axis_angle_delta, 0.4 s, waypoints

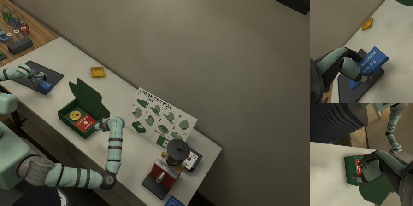R 466 -209 1021, 33 17 -93, -52 85 -3, 30, tips 12 18 104, 18 61 106, 4 61 105. L 497 344 973, 0 0 -100, -99 -14 0, 45, tips 13 -10 105, 17 -67 105, 3 -67 105. Base. Camera -137 -731 2316, 59 24 -77, 57 -80 19

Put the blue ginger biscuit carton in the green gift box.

right position: 0.0 0.0 0.0; rotation: 0.98 -0.17 0.04 0.1; gripper: 3.1; thumb: 0.0 0.0 0.1; index: 0.0 0.0 0.0
left position: -1.2 -16.3 1.3; rotation: -0.09 0.07 -0.99 3.6; gripper: 3.0; thumb: 0.0 -1.1 -0.1; index: 0.0 0.8 -0.1; middle: 0.0 0.4 -0.1
base: 0.0 0.0 0.0
